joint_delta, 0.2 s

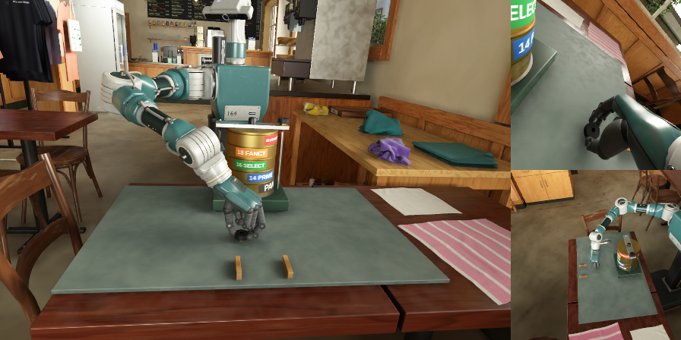R joints 90 40 -104 77 115 -45 -40, 627 -104 31, 1 -2 -100, 42 91 -1, 25, tips 15 24 124, 24 63 126, 7 64 125, -10 40 63, -21 39 57. Torso joints 564. Base. Camera 1266 -282 412, -90 28 -33, 28 96 6

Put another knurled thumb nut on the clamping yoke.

R512504502507500490509485t501512497i499492498m499496498r500500497l500500498 T503 B500500500
